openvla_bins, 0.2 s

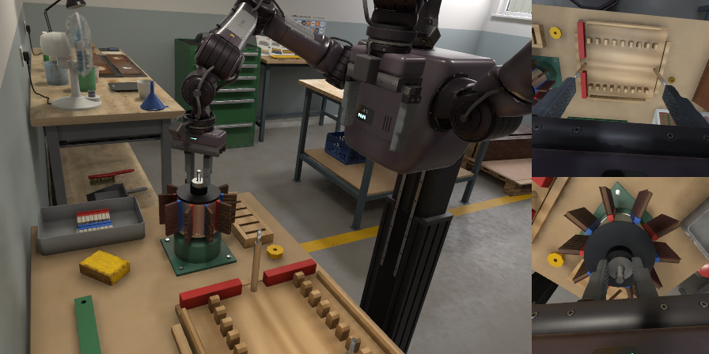R -154 5 909, -8 90 43, -96 -19 22, 29. L 166 -75 628, -9 90 43, 46 42 -79, 110. Base. Camera 609, 9 -90 -43

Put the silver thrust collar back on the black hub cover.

128 128 128 128 128 128 115 128 128 128 128 128 128 255 128 128 128
